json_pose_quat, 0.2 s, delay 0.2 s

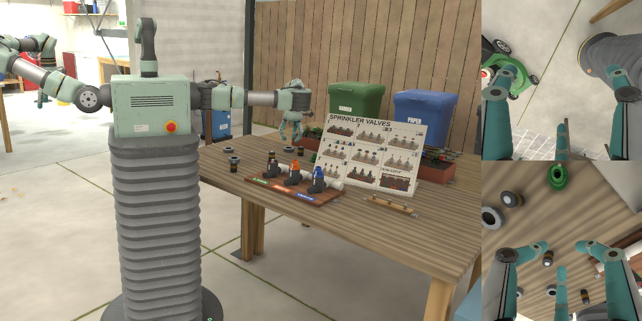R 208 -665 127, 0 1 -100, -78 62 1, 49, tips 0 -33 146, 28 16 146, -28 16 146. L 333 384 314, 0 0 -100, 0 -100 0, 142, tips 0 82 147, 71 -41 147, -71 -41 147. Base. Camera -1515 91 644, 91 -27 -32, -27 -96 2
{"right": {"position": [0.208, -0.665, 0.127], "rotation": [0.003, -0.436, 0.900, 0.006], "gripper": 0.049, "thumb": [0.000, -0.033, 0.146], "index": [0.028, 0.016, 0.146], "middle": [-0.028, 0.016, 0.146]}, "left": {"position": [0.333, 0.384, 0.314], "rotation": [0.001, 1.000, 0.000, -0.001], "gripper": 0.142, "thumb": [0.000, 0.082, 0.147], "index": [0.071, -0.041, 0.147], "middle": [-0.071, -0.041, 0.147]}, "base": [0.000, 0.000, 0.000]}

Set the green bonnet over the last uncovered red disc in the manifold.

{"right": {"position": [0.198, -0.777, 0.087], "rotation": [0.000, -0.436, 0.900, 0.002]}}
